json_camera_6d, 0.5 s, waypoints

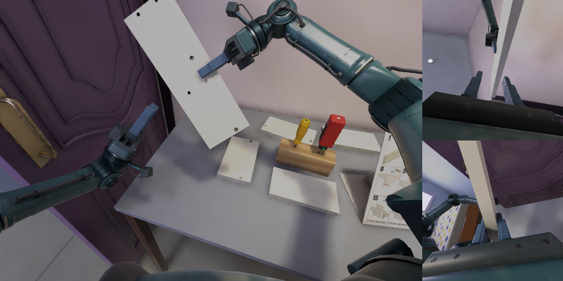R -17 -165 477, -84 52 16, 2 -26 97, 18. L -145 -73 477, 63 -76 -16, -10 -29 95, 45. Base. Head -22 42. Camera 580, 0 -74 -67
{"right": {"position": [-0.017, -0.165, 0.477], "rotation": [-0.546, -0.812, -0.207, 0.020, -0.260, 0.965], "gripper": 0.018}, "left": {"position": [-0.145, -0.073, 0.477], "rotation": [0.771, 0.581, 0.261, -0.105, -0.289, 0.952], "gripper": 0.045}, "base": [0.000, 0.000, 0.000], "head": [-0.382, 0.733]}

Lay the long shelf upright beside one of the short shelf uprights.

{"right": {"position": [-0.014, -0.134, 0.563], "rotation": [-0.456, -0.849, 0.269, 0.581, -0.055, 0.812], "gripper": 0.000}, "left": {"position": [-0.145, -0.073, 0.476], "rotation": [0.771, 0.581, 0.262, -0.105, -0.289, 0.951], "gripper": 0.045}, "base": [0.000, 0.000, 0.000], "head": [-0.382, 0.733]}
